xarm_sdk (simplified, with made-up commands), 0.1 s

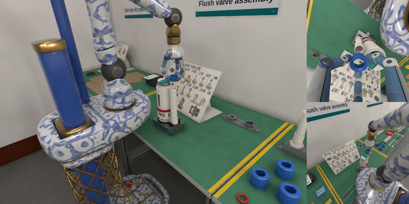R 295 -135 301, 0 1 -100, 0 100 1, 40, tips 0 -26 146, 26 15 146, -24 14 146. Base. Camera -269 -747 593, 51 73 -45, 79 -60 -8
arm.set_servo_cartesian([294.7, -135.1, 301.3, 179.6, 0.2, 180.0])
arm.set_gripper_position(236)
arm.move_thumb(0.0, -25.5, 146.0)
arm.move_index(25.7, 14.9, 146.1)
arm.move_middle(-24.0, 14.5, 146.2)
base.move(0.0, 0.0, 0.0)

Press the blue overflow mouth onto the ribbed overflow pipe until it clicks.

arm.set_servo_cartesian([282.9, -137.8, 281.1, 179.4, 0.0, 179.7])
arm.set_gripper_position(147)
arm.move_thumb(0.0, -16.2, 142.5)
arm.move_index(12.0, 7.5, 141.1)
arm.move_middle(-10.8, 6.3, 141.1)
